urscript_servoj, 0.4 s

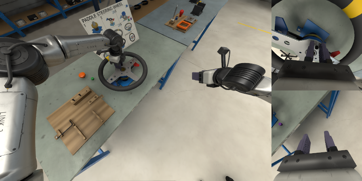R joints 99 74 -96 126 -115 61 47, 507 -330 183, 63 13 -76, 20 -98 0, 44. L joints 106 16 -120 70 -66 72 119, 637 108 115, 0 0 -100, 96 -29 0, 18. Torso joints 293. Base. Head 0 63. Camera 223 0 564, 45 0 -89, 0 -100 0
servoj([1.7211, 1.3000, -1.6720, 2.1972, -2.0054, 1.0592, 0.8172]) # right
rq_move(136) # right
servoj([1.8414, 0.2858, -2.0983, 1.2249, -1.1582, 1.2552, 2.0774]) # left
rq_move(205) # left
set_torso([0.293])
set_base([0.000, 0.000, 0.0000])
set_head([-0.0009, 1.0992])

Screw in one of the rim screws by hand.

servoj([1.8789, 0.2630, -2.1729, 1.2254, -1.0910, 1.2150, 2.8133]) # left
rq_move(254) # left
